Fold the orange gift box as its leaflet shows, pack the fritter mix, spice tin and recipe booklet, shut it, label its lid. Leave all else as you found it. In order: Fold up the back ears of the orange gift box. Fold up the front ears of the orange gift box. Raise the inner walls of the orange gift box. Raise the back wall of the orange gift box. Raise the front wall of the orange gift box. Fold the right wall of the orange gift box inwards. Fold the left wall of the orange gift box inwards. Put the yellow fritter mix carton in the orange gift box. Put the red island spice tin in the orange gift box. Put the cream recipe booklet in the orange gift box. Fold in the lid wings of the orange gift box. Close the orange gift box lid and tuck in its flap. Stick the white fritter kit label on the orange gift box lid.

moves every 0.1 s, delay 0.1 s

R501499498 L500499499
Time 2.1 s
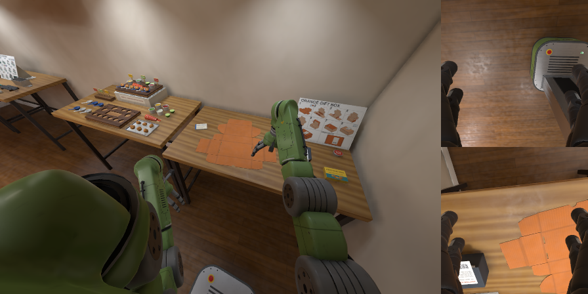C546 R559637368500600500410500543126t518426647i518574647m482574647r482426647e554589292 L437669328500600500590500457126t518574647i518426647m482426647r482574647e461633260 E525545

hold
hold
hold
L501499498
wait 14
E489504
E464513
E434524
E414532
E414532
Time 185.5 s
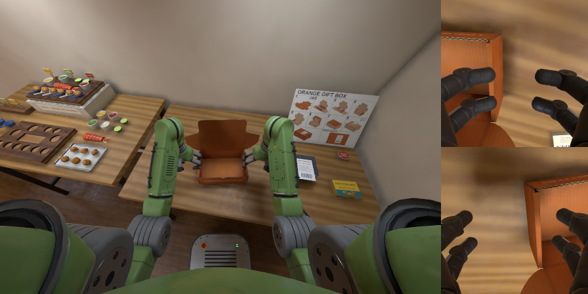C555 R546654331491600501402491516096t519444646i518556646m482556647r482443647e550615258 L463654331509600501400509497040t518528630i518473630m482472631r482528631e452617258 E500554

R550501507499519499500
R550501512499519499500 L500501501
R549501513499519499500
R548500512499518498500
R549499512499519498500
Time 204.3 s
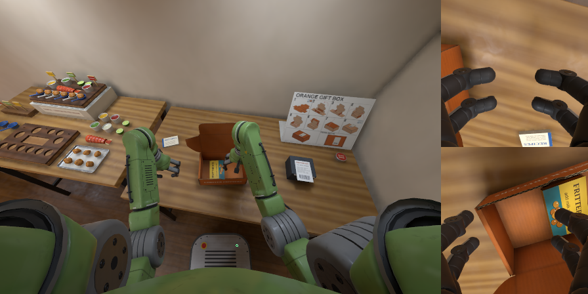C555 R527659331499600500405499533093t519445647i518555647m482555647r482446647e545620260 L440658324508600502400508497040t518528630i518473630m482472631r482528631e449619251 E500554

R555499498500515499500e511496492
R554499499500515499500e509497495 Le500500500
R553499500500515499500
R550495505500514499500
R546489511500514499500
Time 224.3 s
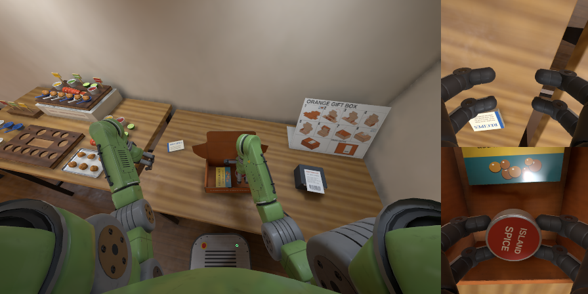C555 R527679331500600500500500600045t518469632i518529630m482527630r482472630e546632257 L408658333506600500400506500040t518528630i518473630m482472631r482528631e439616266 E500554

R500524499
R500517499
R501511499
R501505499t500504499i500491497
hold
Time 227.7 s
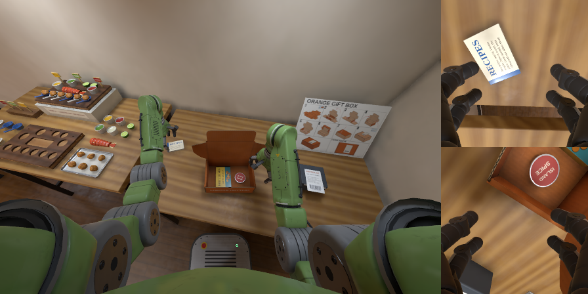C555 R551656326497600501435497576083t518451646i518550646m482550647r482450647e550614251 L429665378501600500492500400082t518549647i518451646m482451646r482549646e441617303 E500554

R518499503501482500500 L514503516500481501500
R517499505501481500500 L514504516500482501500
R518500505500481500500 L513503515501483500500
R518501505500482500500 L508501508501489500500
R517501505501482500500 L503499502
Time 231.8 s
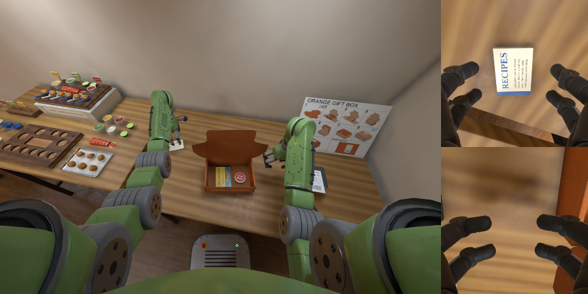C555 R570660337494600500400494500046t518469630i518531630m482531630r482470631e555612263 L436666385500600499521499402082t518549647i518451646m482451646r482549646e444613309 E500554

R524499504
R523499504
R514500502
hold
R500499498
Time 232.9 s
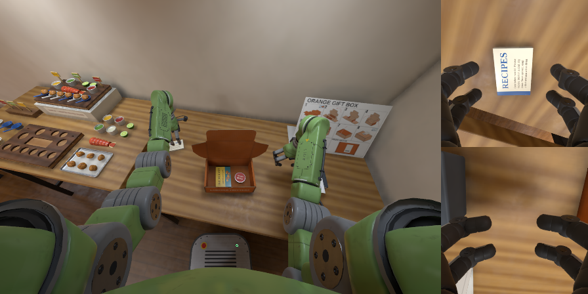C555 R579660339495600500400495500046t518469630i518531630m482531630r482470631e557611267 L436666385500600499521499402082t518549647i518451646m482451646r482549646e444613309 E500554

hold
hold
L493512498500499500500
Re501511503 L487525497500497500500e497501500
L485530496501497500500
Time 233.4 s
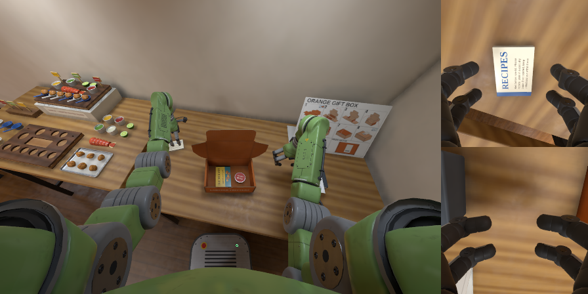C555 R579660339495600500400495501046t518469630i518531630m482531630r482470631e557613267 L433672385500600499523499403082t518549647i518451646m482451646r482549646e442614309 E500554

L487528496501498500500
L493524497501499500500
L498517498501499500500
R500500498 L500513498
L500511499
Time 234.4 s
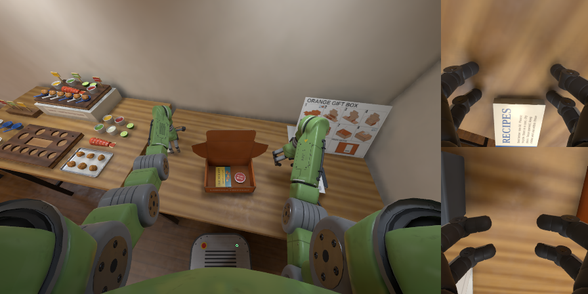C555 R579660339495600500400495500046t518469630i518531630m482531630r482470631e558614267 L430685384500600500526500403081t518548647i518451646m482451646r482549646e441616308 E500554

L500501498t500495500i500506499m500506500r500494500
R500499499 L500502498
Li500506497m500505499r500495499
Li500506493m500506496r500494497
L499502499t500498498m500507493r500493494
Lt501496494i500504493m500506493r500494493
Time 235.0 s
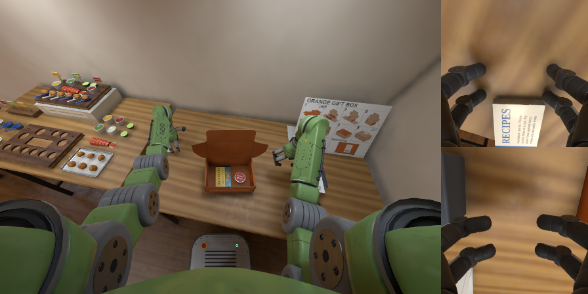C555 R579660339495600500400495500046t518469630i518531630m482531630r482470631e558614267 L430686385500600500526500403067t518545646i518462640m482460642r482541643e441616308 E500554

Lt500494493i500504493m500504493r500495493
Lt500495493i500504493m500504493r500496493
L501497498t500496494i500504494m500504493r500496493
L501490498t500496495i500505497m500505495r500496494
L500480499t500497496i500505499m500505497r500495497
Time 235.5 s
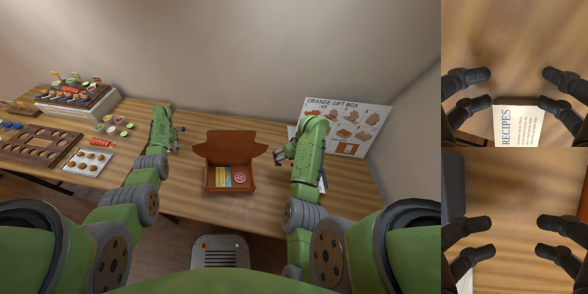C555 R579660339495600500400495500046t518469630i518531630m482531630r482470631e558614267 L430685384500600500526500403051t518536636i518469631m482467632r482533632e441616308 E500554

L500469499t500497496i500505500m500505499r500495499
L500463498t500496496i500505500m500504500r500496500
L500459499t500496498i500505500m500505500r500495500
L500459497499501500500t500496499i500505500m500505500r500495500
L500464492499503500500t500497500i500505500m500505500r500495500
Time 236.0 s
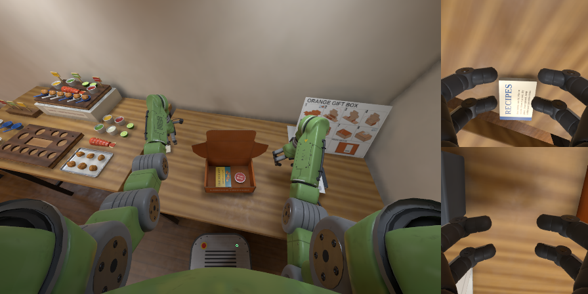C555 R579660339495600500400495500046t518469630i518531630m482531630r482470631e558614267 L430666384500600500525500403038t518530631i518476631m482474631r482526631e441613308 E500554

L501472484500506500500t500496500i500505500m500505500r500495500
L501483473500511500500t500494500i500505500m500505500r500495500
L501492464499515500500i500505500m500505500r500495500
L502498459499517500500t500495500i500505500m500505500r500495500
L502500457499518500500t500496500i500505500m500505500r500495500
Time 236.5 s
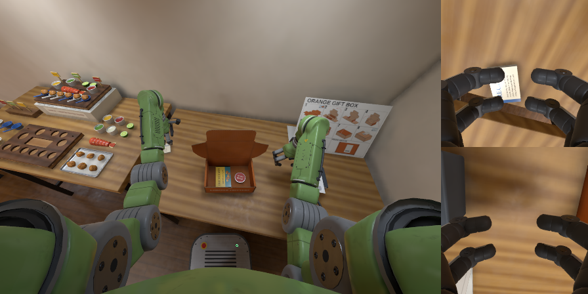C555 R579660339495600500400495500046t518469630i518531630m482531630r482470631e558614267 L431657367500600501501501400022t518522631i518484631m482482631r482518631e442618296 E500554

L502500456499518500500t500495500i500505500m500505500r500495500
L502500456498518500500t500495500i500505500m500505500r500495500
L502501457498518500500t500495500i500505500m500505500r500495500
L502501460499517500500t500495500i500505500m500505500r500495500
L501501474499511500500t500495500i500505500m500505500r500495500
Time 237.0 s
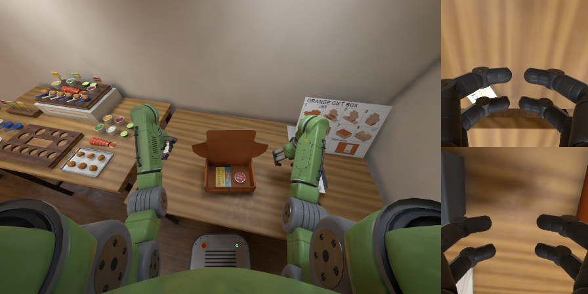C555 R579660339495600500400495500046t518469630i518531630m482531630r482470631e558614268 L432657347500600501472501404009t518516631i518491631m482489631r482512631e444622276 E500554

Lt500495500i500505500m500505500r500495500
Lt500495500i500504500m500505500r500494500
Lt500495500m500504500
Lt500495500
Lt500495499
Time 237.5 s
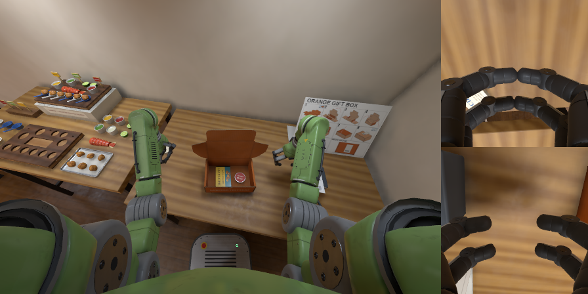C555 R579660339495600500400495500046t518469630i518531630m482531630r482470631e558614267 L432658345500600500468500405000t518508632i518495631m482493632r482507632e445621274 E500554

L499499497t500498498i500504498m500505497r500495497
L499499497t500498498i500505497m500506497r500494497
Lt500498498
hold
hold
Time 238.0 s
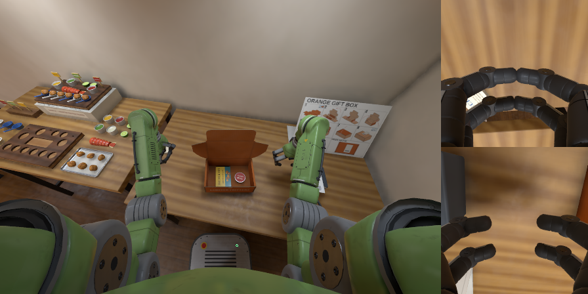C555 R579660339495600500400495500046t518469630i518531630m482531630r482470631e558614268 L431657345500600500468500405000t518508631i518495631m482494631r482506632e445621274 E500554

L496501506500497500500t500501501i500500501m500501500r500499500
L493503513500494500500t500515510i500484510m500485509r500515509e496498515
L491505516500492500500t500534515i500465515m500468513r500532513e495495516
L491505516500492500500t500538512i500459512m500462511r500538511e495496515
L491504516501492500500i500469506m500469506r500531506e495497515
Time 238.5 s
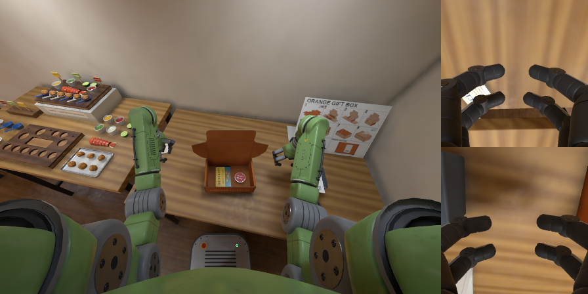C555 R579660339495600500400495500046t518469630i518531630m482531630r482470631e558614267 L428660352500600499479499402056t518538646i518466645m482467644r482533644e443620280 E500554

L491504516501492500500m500483502
L491504516501492500500m500493501r500507501
L491504516501492500500
L492504516501492500500
L492504516500492501500
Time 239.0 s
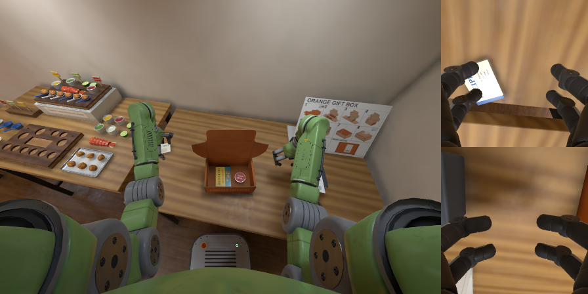C555 R579660339495600500400495500046t518469630i518531630m482531630r482470631e558614267 L423662361501600500494500400083t518549646i518451647m482451646r482549647e440619289 E500554

L491504516500492501500
L491504516501492500500
L492504516501492500500
L491504515501492500500
L491504515501492500500
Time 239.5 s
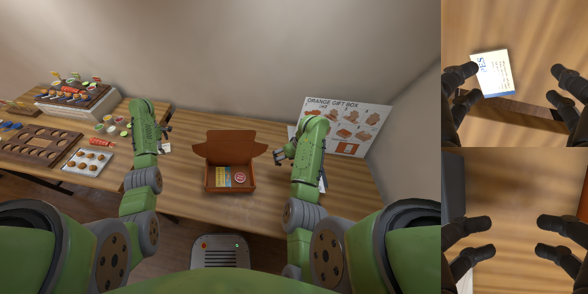C555 R579660339495600500400495500046t518469630i518531630m482531630r482470631e558614267 L418665371500600499510499401083t518549646i518451647m482451646r482549647e437617297 E500554

L491504516501492500500
L492504516501492500500
L492504515501493501500
L495502508500496501500
L499499502
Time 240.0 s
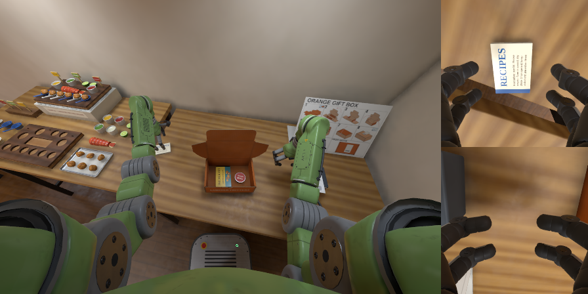C555 R579660339495600500400495500046t518469630i518531630m482531630r482470631e558614267 L415667378500600499522499402083t518549646i518451647m482451646r482549647e434613304 E500554

L500499499501500500500
hold
hold
L496511498500499500500
L492524497500498500500
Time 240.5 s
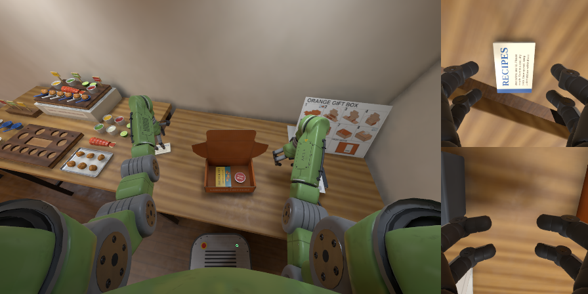C555 R579660339495600500400495500046t518469630i518531630m482531630r482470631e558614267 L414669379500600500522500402083t518549646i518451647m482451646r482549647e434614304 E500554

L491529497500498500500
L493527498501498500500
L496521498
L499515498
L500511498
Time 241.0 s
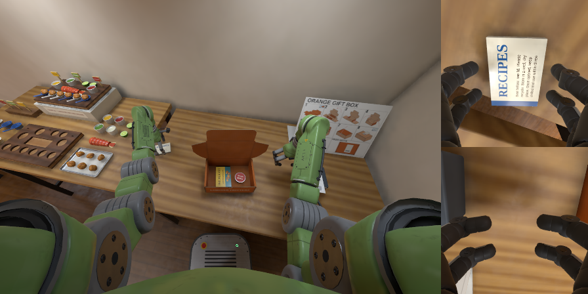C555 R579660339495600500400495500046t518469630i518531630m482531630r482470631e558614267 L411682378500600500525500403083t518549646i518451647m482451646r482549647e433617303 E500554

L501509498
L501505499
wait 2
L500500499t500496500i500503500m500504500r500497500
L500501499t500493499i500505500m500506500r500495500
L500502499t500494499i500505500m500506499
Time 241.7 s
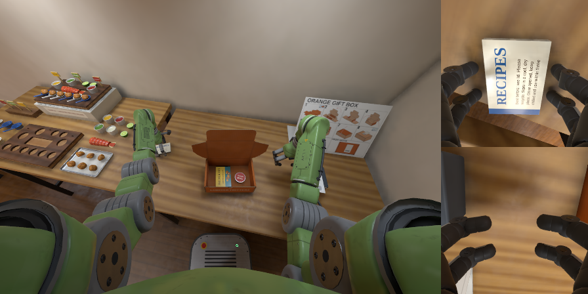C555 R579660339495600500400495500046t518469630i518531630m482531630r482470631e558614267 L411685378500600500525500403080t518547646i518451646m482452646r482549646e432617304 E500554

Lt500498500i500505499m500506497r500494500
L500502498t500495494i500505497m500506493r500494499
Li500506497
L500502499500500500500t500497497i500506493m500499500r500494497
Lt500502504i500501500r500491494
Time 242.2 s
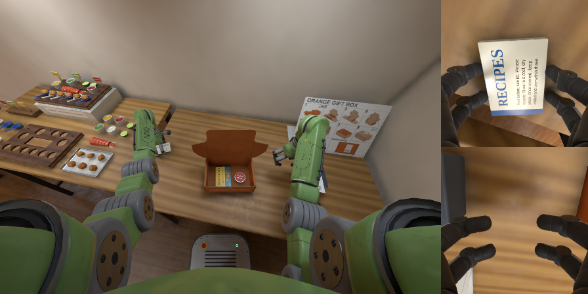C555 R579660339495600500400495500046t518469630i518531630m482531630r482470631e558614268 L411685378500600500525500403068t518541641i518457644m482460640r482547645e432617304 E500554

Lr500491493
L500497499t500497500i500505500m500505499r500496501
L500491498t500492497i500512497m500510497r500493503
L500480499t500490497i500516497m500515497r500487503
L500469499t500490498i500514497m500513497r500484499
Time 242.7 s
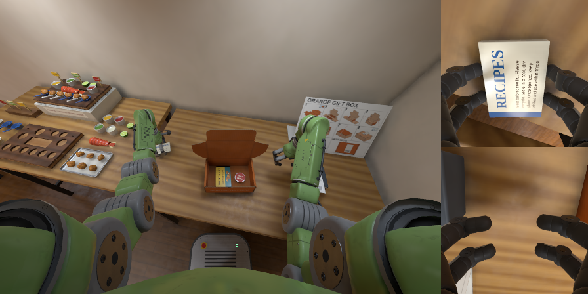C555 R579660339495600500400495500046t518469630i518531630m482531630r482470631e558613267 L411682378500600500525500403066t518541643i518460642m482461641r482542643e433617303 E500554

L501462499i500513498m500512498
L500457499
L500457498r500485498
L497462494500503500500
L494470489499505500500
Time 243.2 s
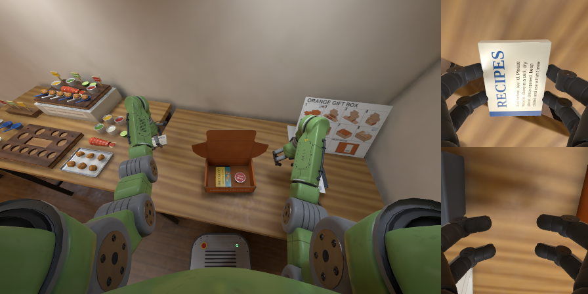C555 R579660339495600500400495500046t518469630i518531630m482531630r482470631e558613267 L411663377500600501524501403065t518541643i518460641m482461641r482542643e432612303 E500554

L495483491
L498494496
L500499498500500500500
L500499499
hold
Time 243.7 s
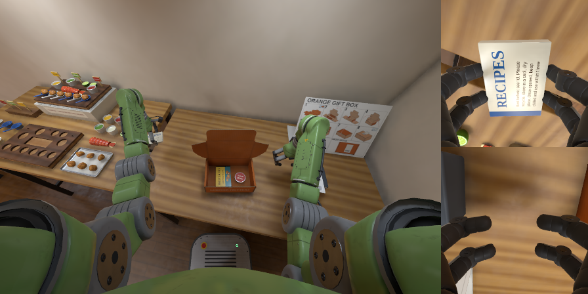C555 R579660339495600500400495500046t518469630i518531630m482531630r482470631e558614267 L409657375500600500520500402065t518541643i518460641m482461641r482542643e432611302 E500554

hold
hold
B496498499
B485494498
B473489496
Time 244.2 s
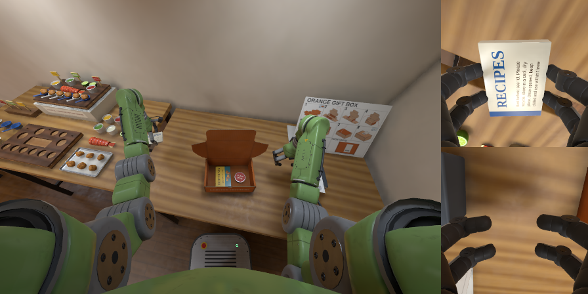C555 R579660338495600500400495500046t518469630i518531630m482531630r482470631e559613265 L409658374500600500520500402065t518541643i518460641m482461641r482542643e433611300 E500554

B469487496
B476489496
hold
hold
hold
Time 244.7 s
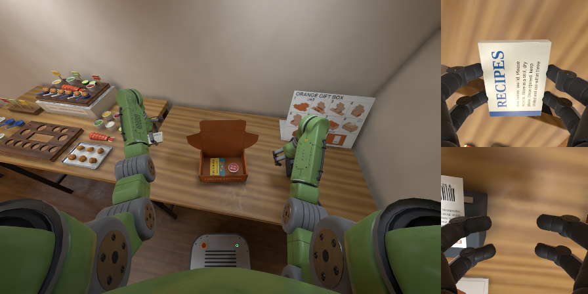C554 R578659341494600501400494500046t518469630i518531630m482531630r482470631e556614272 L408655377499600501520501402065t518541643i518460641m482461641r482542643e429611307 E500554

hold
hold
hold
hold
hold
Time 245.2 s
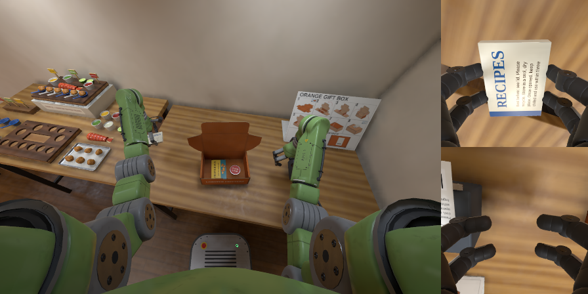C555 R579659339495600500400495500046t518469630i518531630m482531630r482470631e557614268 L409657375500600501520501402065t518541643i518460641m482461641r482542643e431611303 E500554

hold
hold
L509501487500507500500
L519500470500515500500
R501498495 L524499461500518500500
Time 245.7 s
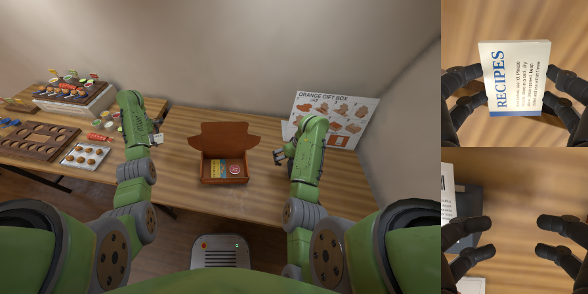C555 R579660338495600500400495500046t518469630i518531630m482531630r482470631e558613266 L413658368500600500510500400065t518541643i518460641m482461641r482542643e435614295 E500554

L526498461500519500500
L526500463499519500500
L526501466499518500500
L527501469499518499500
L529501469498518499500
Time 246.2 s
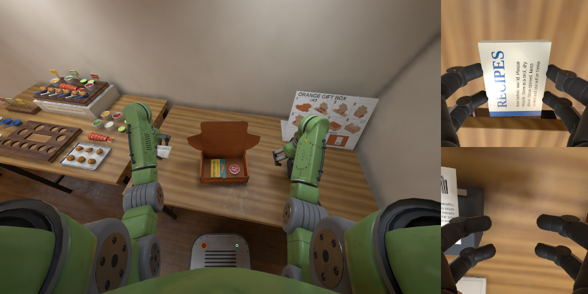C555 R579660339495600500400495500046t518469630i518531630m482531630r482470631e558614267 L428658349500600501473501404065t518541643i518460641m482461641r482542643e442620279 E500554

L530500468499519500500
L531499467499519500500
L532499469499518500500
L534500472499518499500
L536500479499519499500
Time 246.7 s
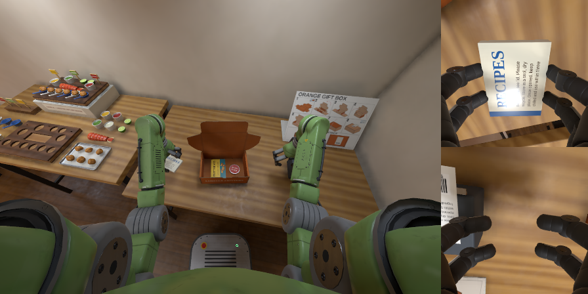C555 R579660339495600500400495500046t518469630i518531630m482531630r482470631e558614268 L443658335500600501445500416065t518541643i518460641m482461641r482542643e449621263 E500554

L537500485499519500500
L540500491499518500500
L542500496500518499500
L542500498500518499500
L543499499500518499500
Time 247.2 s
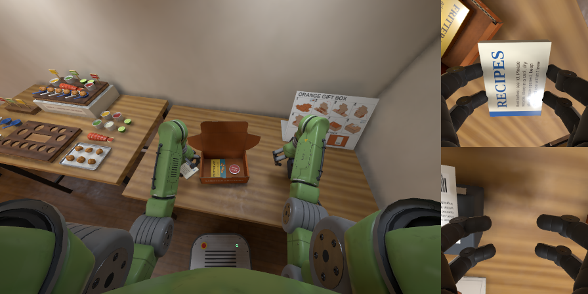C555 R579660339495600500400495500046t518469630i518531630m482531630r482470631e558614268 L465658331499600500420499440065t518541643i518460641m482461641r482542643e453621259 E500554

L543499499500518499500
L543499499500518499500
L542499499500518499500
L542499500500518499500
L539499502500518499500
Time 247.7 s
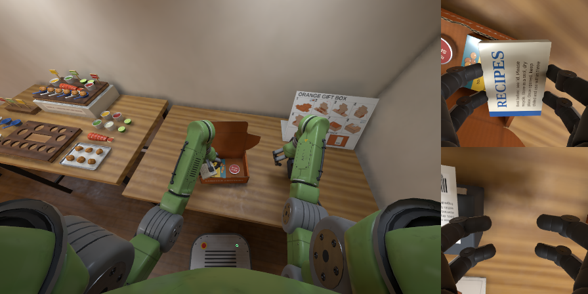C555 R579660339495600500400495500046t518469630i518531630m482531630r482470631e557614268 L488658331499600500405499470065t518541643i518460641m482461641r482542643e459620264 E500554

L533499507500518499500
L518499519500518499500
L503499528500517499500
L496499521501510500500
L497499507501503500500
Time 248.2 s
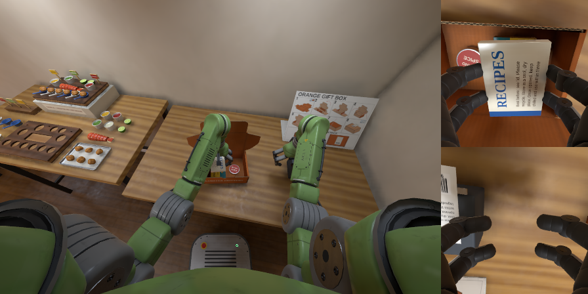C555 R579660339495600500400495500046t518469630i518531630m482531630r482470631e557614267 L497658340499600499400499499065t518541643i518460641m482461641r482542643e465617274 E500554

L498499499
hold
hold
hold
hold
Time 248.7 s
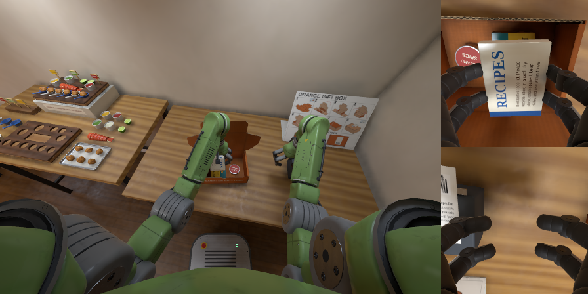C555 R579660339495600500400495500046t518469630i518531630m482531630r482470631e557614268 L497658341500600500400500499065t518541643i518460641m482461641r482542643e465617274 E500554

L498500501
hold
L499499499
hold
hold
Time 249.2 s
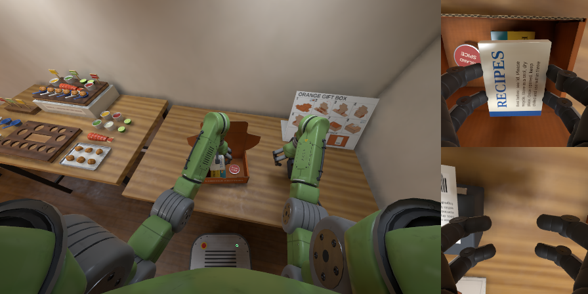C555 R579660339495600500400495500046t518469630i518531630m482531630r482470631e557614267 L496658341500600500400500499065t518541643i518460641m482461641r482542643e465617274 E500554

L500513503
L500528508
L499533507
L499532505
R499499499 L500527502
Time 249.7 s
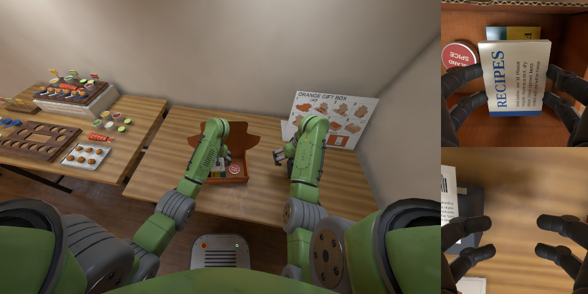C555 R579660339495600500400495500046t518469630i518531630m482531630r482470631e557614267 L496671344499600499400499499065t518541643i518460641m482461641r482542643e465624276 E500554

L499521500
L499515499
L499510499
L499505499
hold
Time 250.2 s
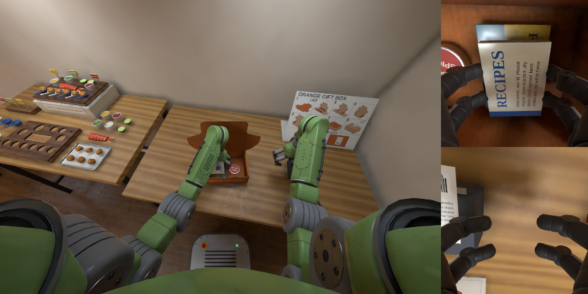C555 R579660339495600500400495500046t518469630i518531630m482531630r482470631e557614267 L496679345500600500400500499065t518541643i518460641m482461641r482542643e465628275 E500554

hold
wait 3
L500498499
hold
hold
hold
